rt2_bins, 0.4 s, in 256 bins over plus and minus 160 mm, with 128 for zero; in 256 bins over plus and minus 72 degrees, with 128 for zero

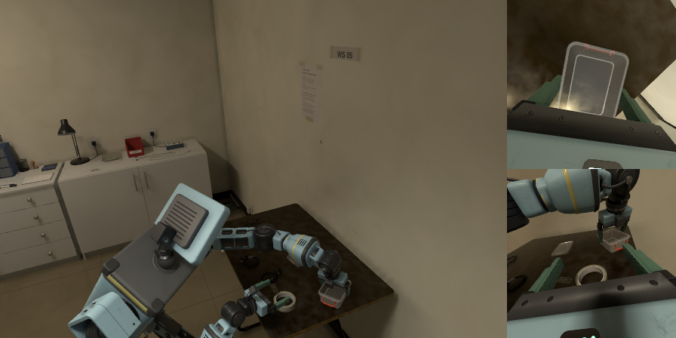R 524 189 127, 50 86 -10, 86 -51 0, 110. L 724 368 46, 7 36 -93, 98 -21 -1, 101. Camera 886 -737 1084, -38 84 -39, 92 39 -7

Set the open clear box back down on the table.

0 128 128 128 128 128 128 0 128 128 128 128 128 128 0
